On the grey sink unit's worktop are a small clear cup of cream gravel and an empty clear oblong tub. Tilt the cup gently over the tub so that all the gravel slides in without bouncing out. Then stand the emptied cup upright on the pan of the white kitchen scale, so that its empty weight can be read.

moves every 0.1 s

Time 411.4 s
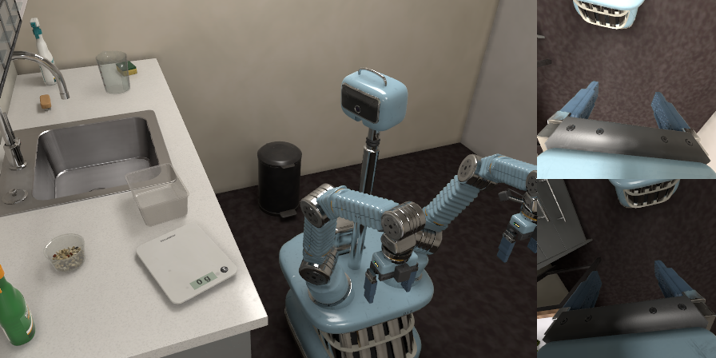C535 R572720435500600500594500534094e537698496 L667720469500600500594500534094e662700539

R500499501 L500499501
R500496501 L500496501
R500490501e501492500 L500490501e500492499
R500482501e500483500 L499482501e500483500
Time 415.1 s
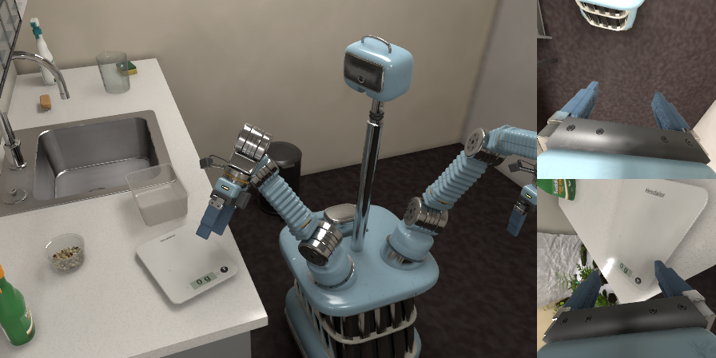C535 R461676441454575453517559579094e491688525 L667697469500600501594500534094e662677539

R429496507509495525500e492507504
R436496507510496523500e494505501
R445496506510498520500
R460496505508499515500
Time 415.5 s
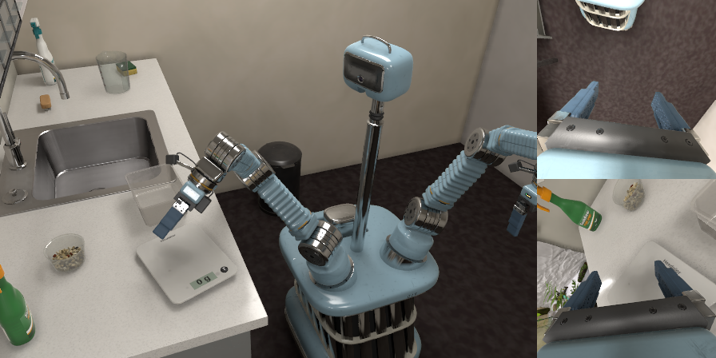C535 R435676443436565459495550586094e488690526 L667697469500600501594500534094e662677539

R475496504506500510500
R488496503503500505500
hold
R500498501
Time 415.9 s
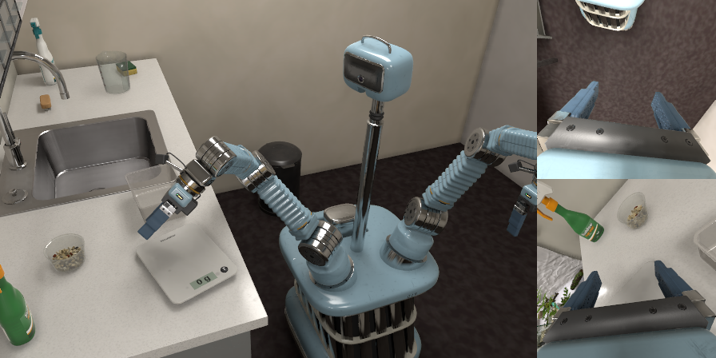C535 R428675444430561462490544589094e488690525 L667697469500600501594500534094e662677539

hold
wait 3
R501496502
hold
hold
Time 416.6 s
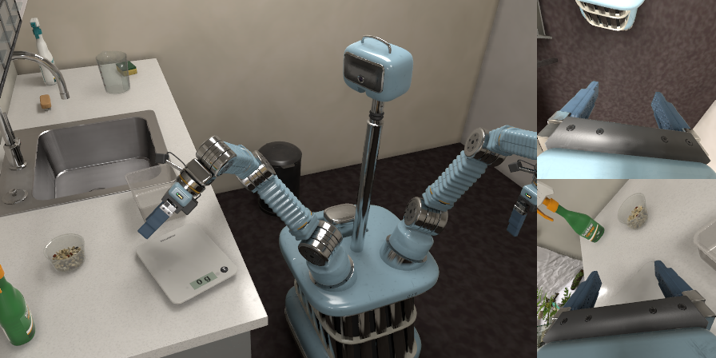C535 R428675444430561462490544589094e489689525 L667697469500600501594500534094e662677539

R501498502
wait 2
R500498501500500501500
R500497501500500502500
R498495501502500503500e506496500
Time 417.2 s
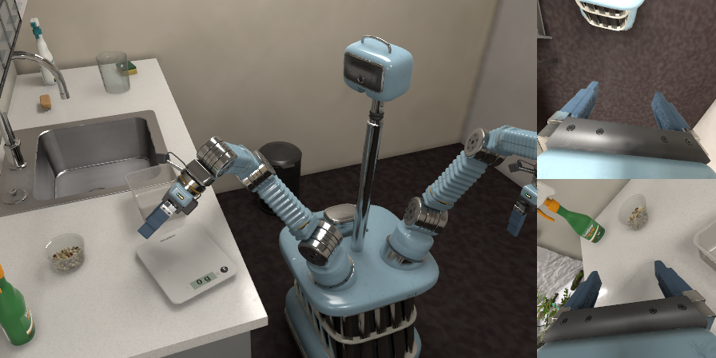C535 R428675444430560462490544589094e489689525 L667697469500600501594500534094e662677539

R494494501504500505500e512491499
R491494501506500508500e518488499
R488495500508499510500e521486497
R483497499509499511500e524485493
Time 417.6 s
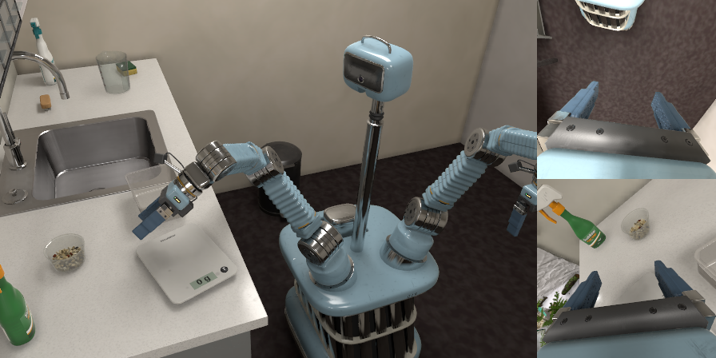C535 R424673444423555467484534593094e495685525 L667697469500600501594500534094e662677539

R478500499511500511500e524486488
R474504500512501511500e522488484
R472507502512501511500e519490482
R469509505512501510500e516493481
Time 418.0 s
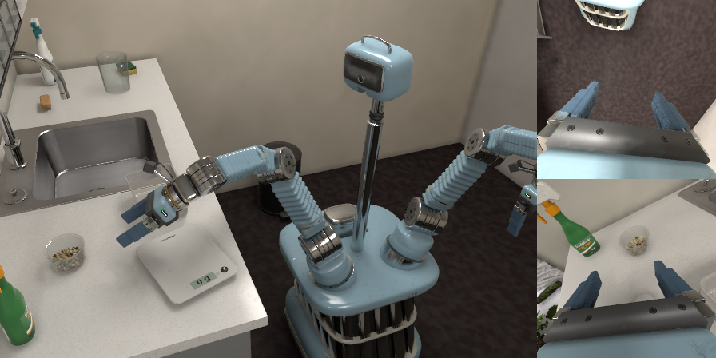C535 R413676444415548477482515597094e504680518 L667697469500600501594500534094e662677539

R469511507511501508500e511496480
R472510508509501506500e507498482
R478508508507501505500e504500486
R484505507505501504500
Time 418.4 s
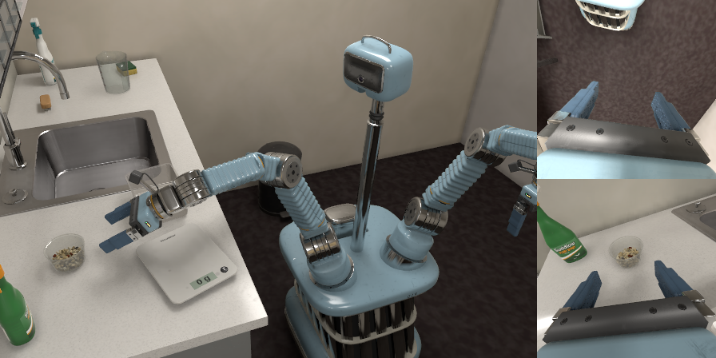C535 R402681446411543483482502598094e507679511 L667697469500600501594500534094e662677539

R492502504
hold
hold
hold
R497502500
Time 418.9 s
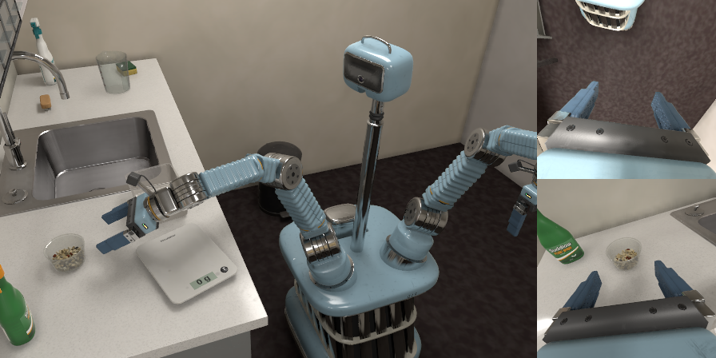C535 R401681446411542484483500598094e507679510 L667697469500600501594500534094e662677539

R491506499
R483510497500501501500
R477513496500501502500
R470515494500500503500
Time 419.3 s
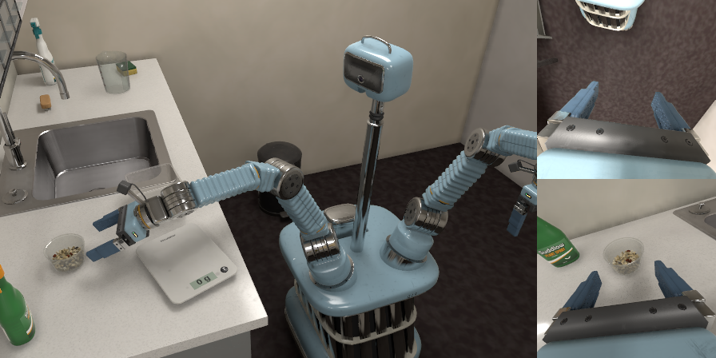C535 R395685445410541485484500599094e508680503 L667697469500600501594500534094e662677539

R466514494500500504500
R468511496
R473508497499500502500
R478506498
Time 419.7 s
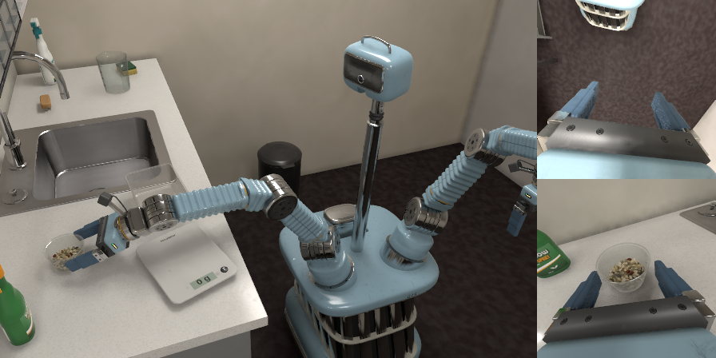C535 R381691443409538485484500599094e503686490 L667697469500600501594500534094e662677539

R482505498
R486504499
R490502500
R494500500
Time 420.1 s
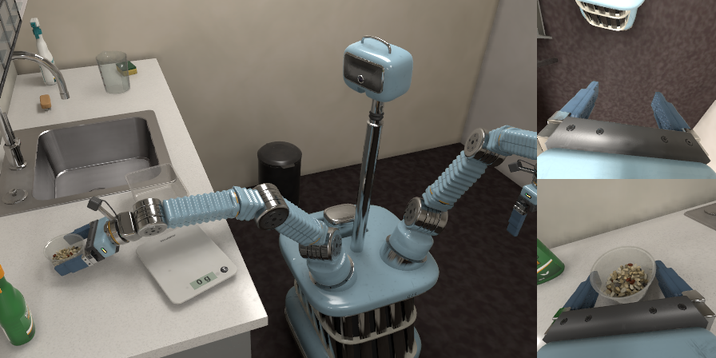C535 R375694442409538485484500599094e498691486 L667697469500600501594500534094e662677539

hold
hold
hold
R501498502500500500497
hold
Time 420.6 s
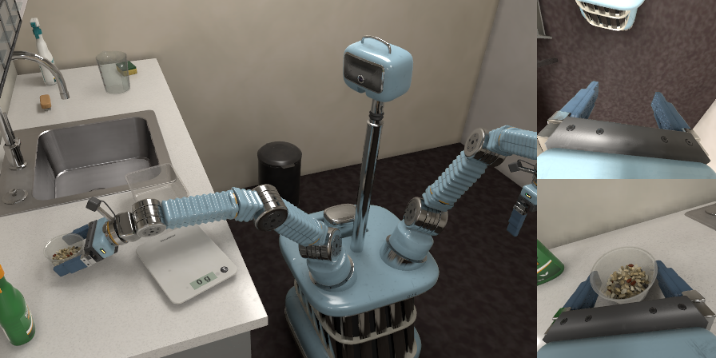C535 R375694442409538485483500599092e498692486 L667697469500600501594500534094e662677539

R501498501500500500497
hold
R500498501500500500497
hold
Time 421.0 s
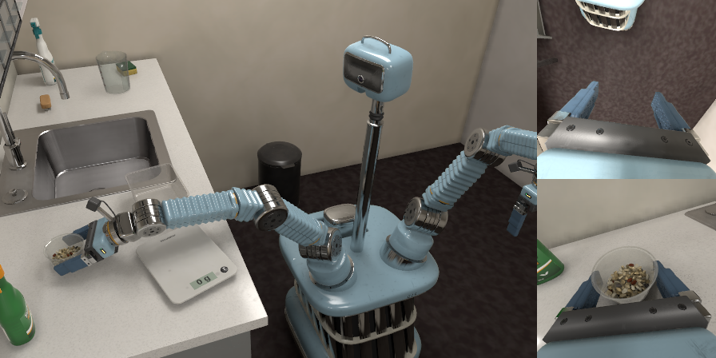C535 R375694441409538485483500599088e498692486 L667697469500600501594500534094e662677539

R500497501
R501491501
R502484502
R507474507498500500500
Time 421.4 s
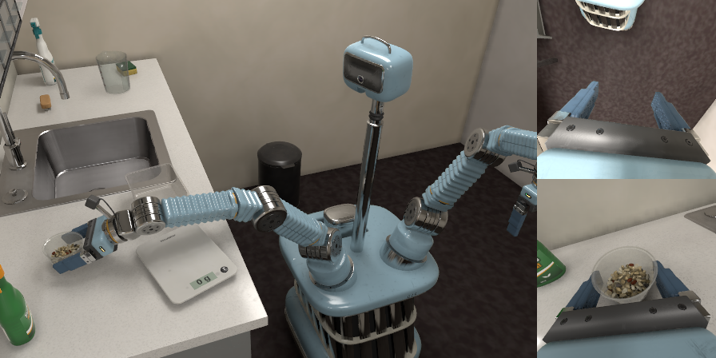C535 R375691442409538485483500599088e497693486 L667697469500600501594500534094e662677539

R513467511496500500500
R523463519491501499500
R531467525486502498500
R536472530483502497500
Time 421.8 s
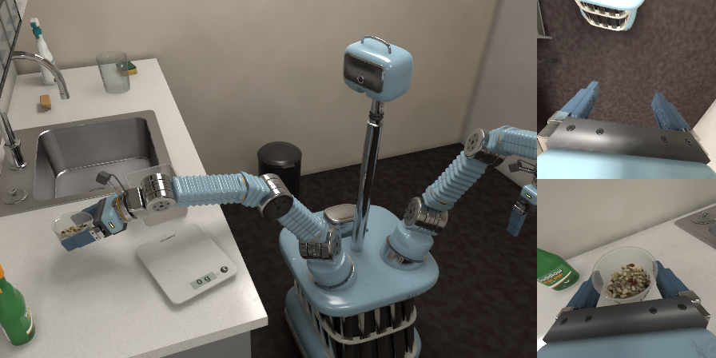C535 R383679448409537482485511598088e503685494 L667697469500600501594500534094e662677539

R538479532481502496500
R538484533481502495500
R540484533481502496500
R541482533481502496500
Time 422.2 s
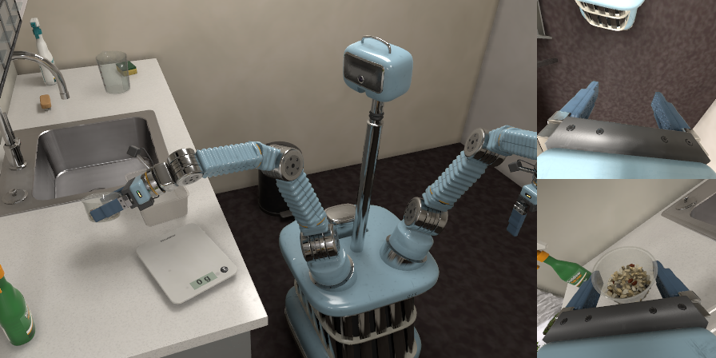C535 R398672461410536475489537592088e509678523 L667697469500600501594500534094e662677538

R541481532481503495500
R538486531481504494500
R536492529481504493500
R530499524484504494500
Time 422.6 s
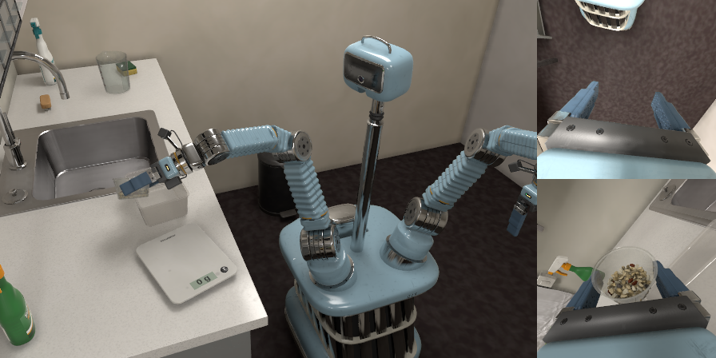C535 R414667473412535469497560580088e517678543 L667697469500600501594500534094e662677538

R524503519486504495500e522501523
R516505513490504496500
R510503509494503497500
R505501505497501498500
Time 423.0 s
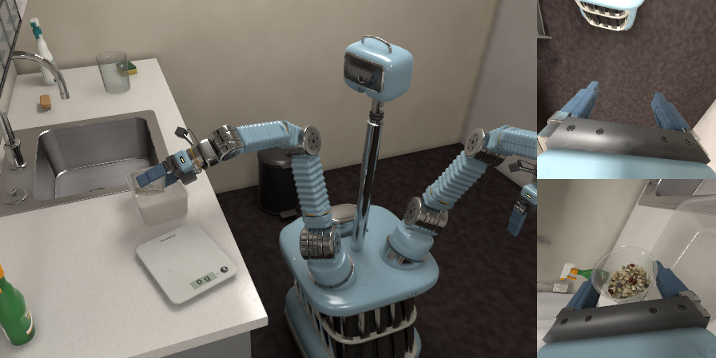C535 R421669478412535469504572570088e524678549 L667697469500600501594500534094e662677538

hold
hold
hold
hold
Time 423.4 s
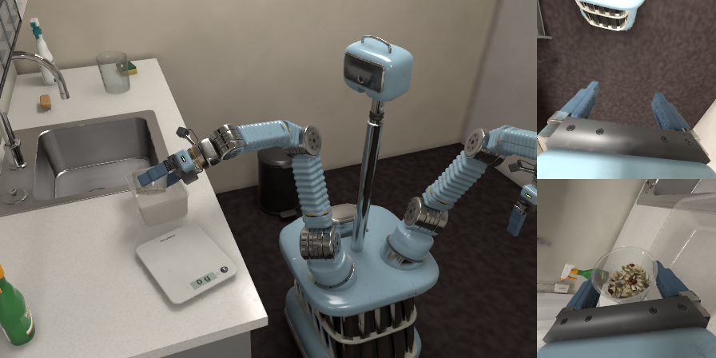C535 R421669479412536468504572569088e524678550 L667697469500600501594500534094e662677539

hold
R500499501
R499499501
hold
hold
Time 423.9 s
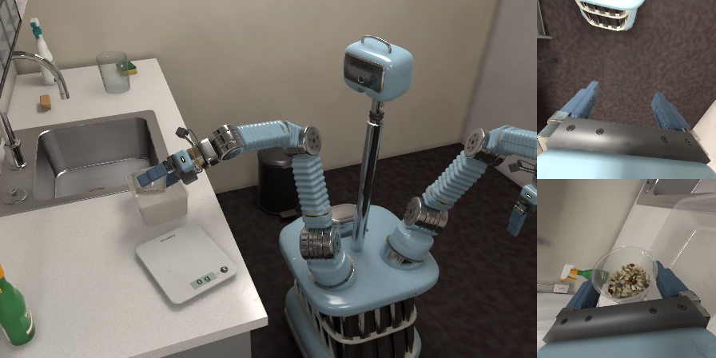C535 R421669479412536468504572569088e524678550 L667697469500600501594500534094e662677539

hold
R500498501498501500500
R500498501495502499500
R499498502491503498500
R499498503489505496500
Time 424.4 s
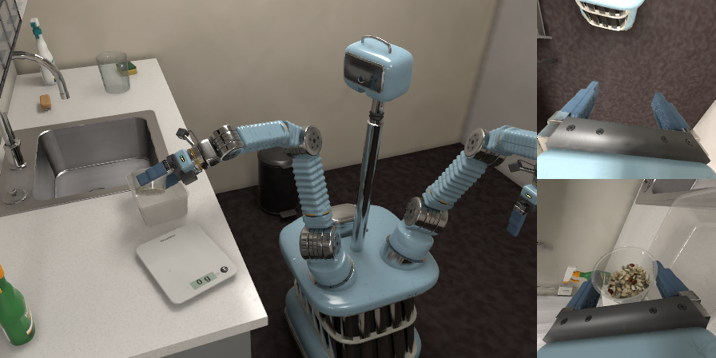C535 R421669479412535468507576564088e525678550 L667697469500600501594500534094e662677539

R498497503486506495500
R498497503484506495500
R498497505483506495500
R498497506483507495500
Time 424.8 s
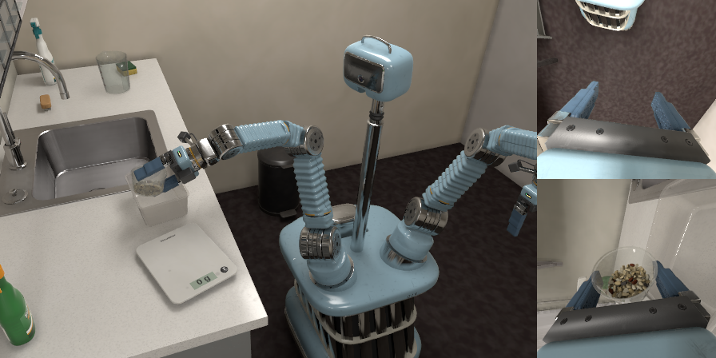C535 R420669480412535468517587546088e526678549 L667697469500600501594500534094e662677539

R498497505483507495500
R498498504485506496500
R498498505485505496500
R498498506486505496500
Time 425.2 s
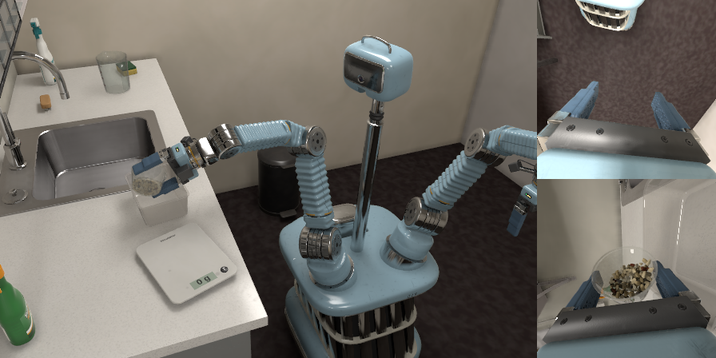C535 R419669481411533468526593524088e528677548 L667697469500600501594500534094e662677539

R498497507486505496500
R499497506486505496500
R499497506485505495500
R499498506485505495500
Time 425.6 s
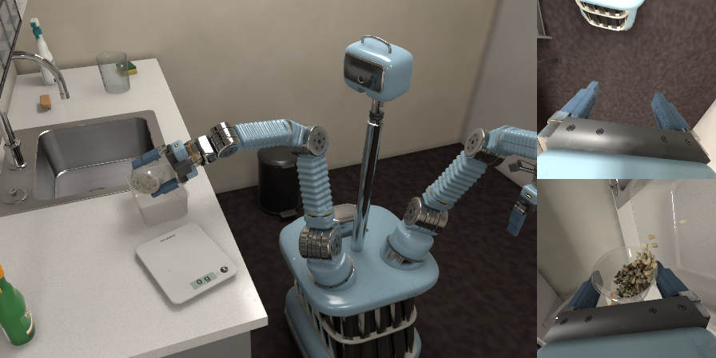C535 R418668483411532468533594503088e529677548 L667697469500600501594500534094e662677539

R498498507485505496500
R499498507486505496500
R499498507486505495500
R499498507486505495500
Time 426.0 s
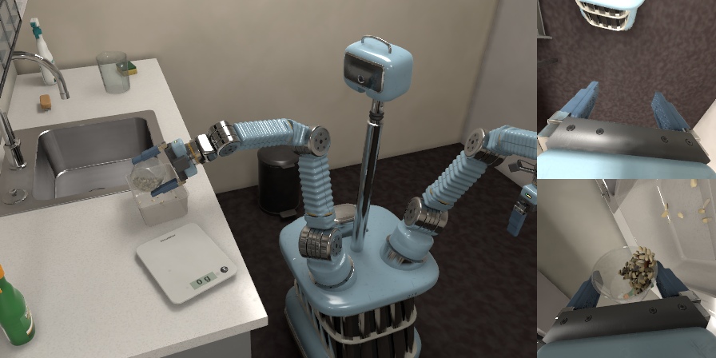C535 R418668486411532468539590482088e531677548 L667697469500600501594500534094e662677539

R499497508486505496500
R500497507485505496500
R500497507485505496500
R500498507486505496500
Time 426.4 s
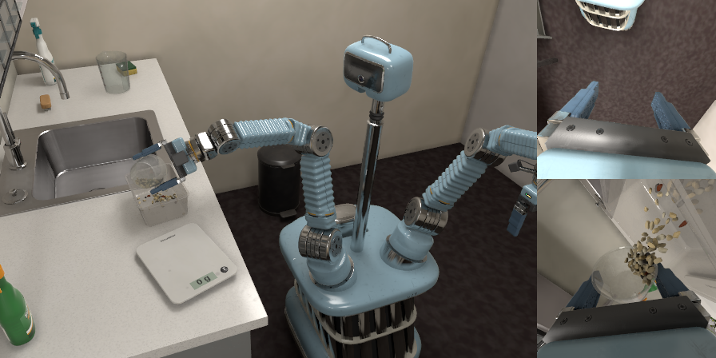C535 R417668488410530468542582461088e533676548 L667697469500600501594500534094e662677539

R500498507486505496500
R500498507486505495500
R500498507486504495500
R500498506488503496500
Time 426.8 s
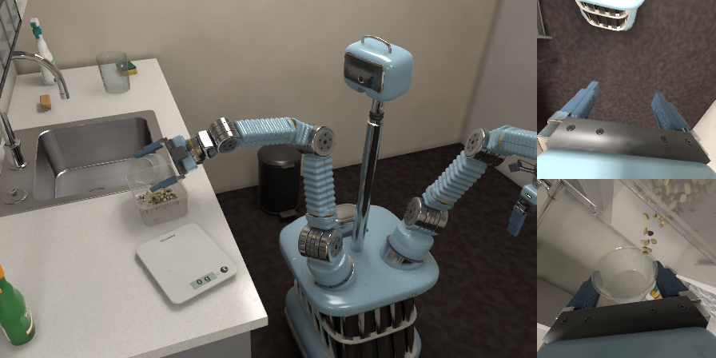C535 R417667490410530468543572445088e534676548 L667697469500600501594500534094e662677539

R500498505491503498500
R500498503494502499500
R501499502497501499500
R501499501
